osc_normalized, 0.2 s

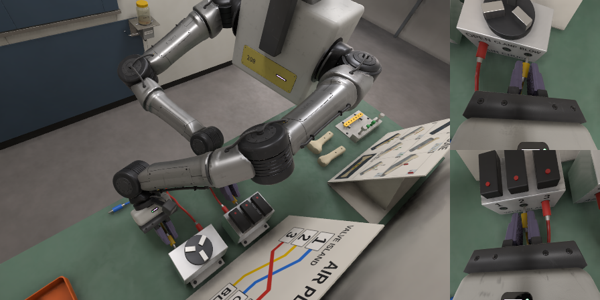R 415 172 55, 13 77 -63, 99 -16 0, 12. L 621 135 55, 8 76 -64, 100 -9 1, 13. Base. Camera 722 325 714, -50 -34 -80, -67 73 11

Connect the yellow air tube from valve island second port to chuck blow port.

[0.005, 0.036, -0.001, 0.000, 0.000, 0.000, 1.00, 0.008, 0.042, -0.005, 0.000, 0.008, 0.014, 1.00, 0.000, 0.000, 0.000]
